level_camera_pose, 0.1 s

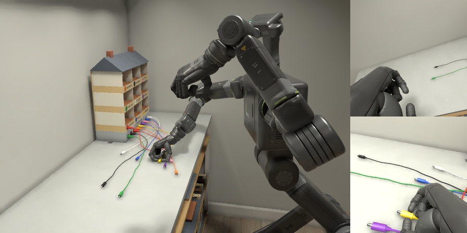R -76 605 1229, -11 85 -52, -98 0 21, 5, tips 18 33 106, 18 61 108, 6 43 74, -10 40 66, -22 39 59. L 43 201 804, 0 96 29, 100 0 -2, 10, tips 17 -29 106, 18 -65 108, 6 -43 74, -10 -40 66, -21 -39 59. Base. Camera 602, 0 30 95, 100 1 0
R481651557489585448402500521005t500500500i500500500m500500500r500500500l500500500 L511550451500596529600500498010t500500500i500500500m500500500r500500500l500500500 B500500500

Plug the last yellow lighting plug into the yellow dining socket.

R481652557489585448402500521001t499501500i501495500m500501500l501500501 L511550451501596529600500498010t499500500r500500499l500500499
